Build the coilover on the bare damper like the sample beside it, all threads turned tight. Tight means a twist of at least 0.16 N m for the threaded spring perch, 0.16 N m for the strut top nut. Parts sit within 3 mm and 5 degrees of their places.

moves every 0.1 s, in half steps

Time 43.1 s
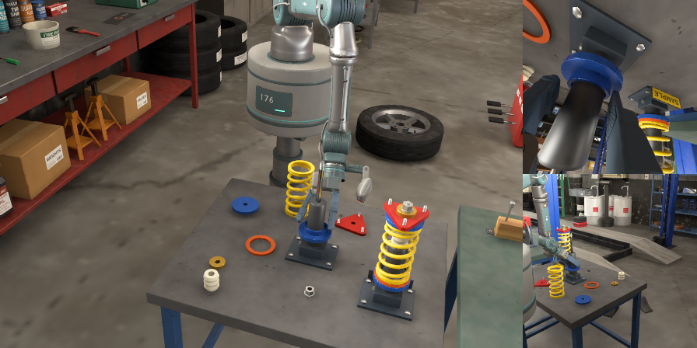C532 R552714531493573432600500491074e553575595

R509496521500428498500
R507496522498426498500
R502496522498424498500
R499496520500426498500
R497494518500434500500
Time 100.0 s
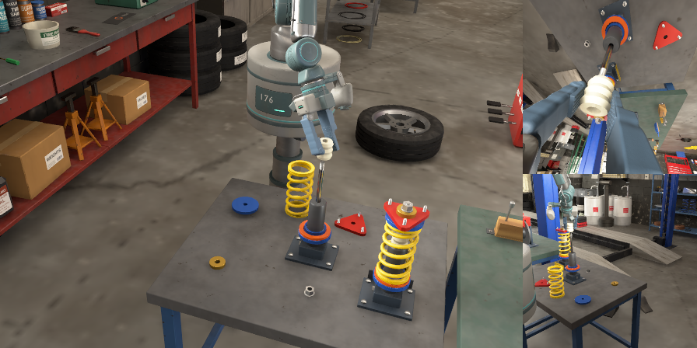C532 R549654536533585459578500562038e529524621

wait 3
R499498502
hold
hold
R498498503
hold
hold
R499500502
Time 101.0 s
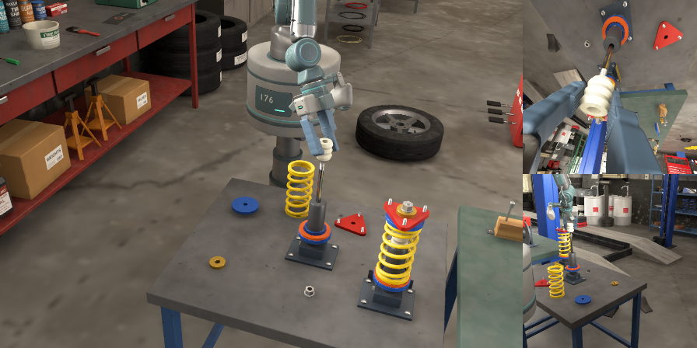C532 R549654535533585459578500562038e529524621

R499504502
R497510500
R496516502
R498526503
R498538503
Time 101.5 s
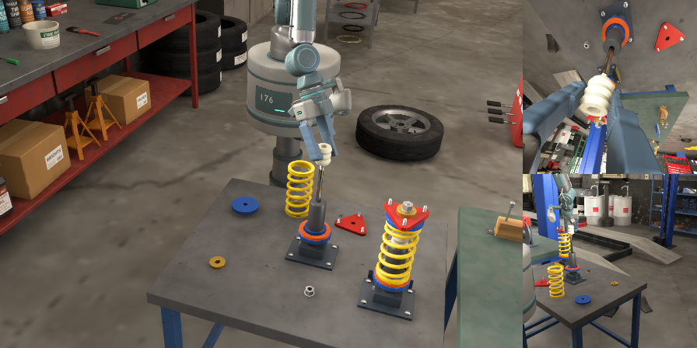C532 R549659535533585459578500562038e528527618

R499550502
R500560503
R499566504
R499568504
R499566504
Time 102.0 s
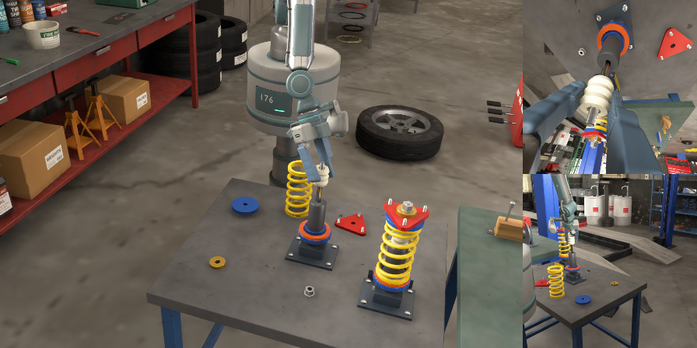C532 R549676535533585459578500562038e528538609

R499562504
R499550504
R499536502
R499520504
R499508504
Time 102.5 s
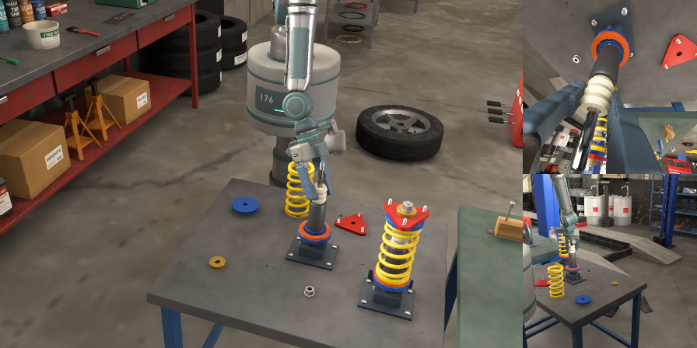C532 R549689535533585459578500562038e528548603

hold
hold
R500498503500500500515
hold
hold
